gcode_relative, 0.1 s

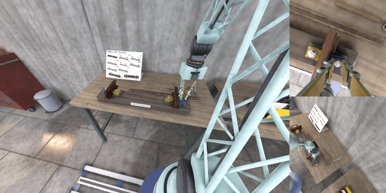R 464 -262 129, 0 0 -100, -31 -95 0, 23. Base. Head -20 42. Camera 59 182 597, 70 -25 -66, -34 -94 0

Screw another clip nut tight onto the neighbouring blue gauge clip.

G91 G1 X0.1 Y0.0 Z1.2 A0.0 B0.0 C7.9 S23.2
